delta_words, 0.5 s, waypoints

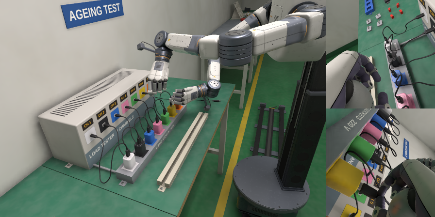R -3 478 962, -95 4 32, -32 -4 -95, 0, tips 17 37 107, 19 51 109, 6 45 63, -10 44 56, -22 42 51. L -65 390 825, -12 99 3, 23 0 97, 10, tips 17 -29 107, 18 -65 108, 6 -44 74, -10 -40 66, -21 -39 60. Base. Camera 608, -3 49 87, 100 7 0

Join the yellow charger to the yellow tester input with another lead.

R right 2 down 22 tipnear 1 tipright 4t503519487i504482485m500500500r500500499l500500500 L left 1 open 1t500501500i500500500m500500500r500500500l501500499 B500500499
